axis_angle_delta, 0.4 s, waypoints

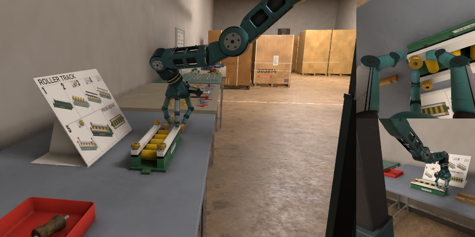R 503 -183 79, 1 0 -100, 85 53 1, 44, tips 0 -30 152, 27 15 152, -26 15 152. Base. Camera 443 895 349, 5 -97 -23, -100 -5 0

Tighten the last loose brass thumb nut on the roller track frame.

position: -0.1 1.0 2.0; rotation: -0.02 0.02 1.00 15.7; gripper: 4.4; thumb: 0.0 0.0 0.0; index: 0.0 0.0 0.0; middle: 0.1 0.0 0.0
base: 0.0 0.0 0.0
